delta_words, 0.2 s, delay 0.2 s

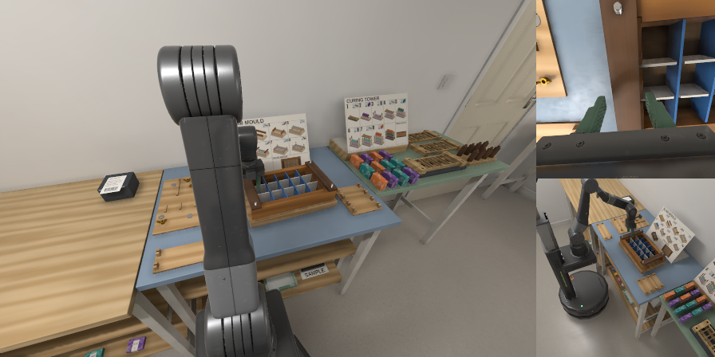R -73 522 590, 0 100 1, 95 0 32, 56. Base. Camera 1490, 0 62 78, 100 0 0

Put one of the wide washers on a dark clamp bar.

R left 80 up 14 near 15 cw 1 close 26 B500500500
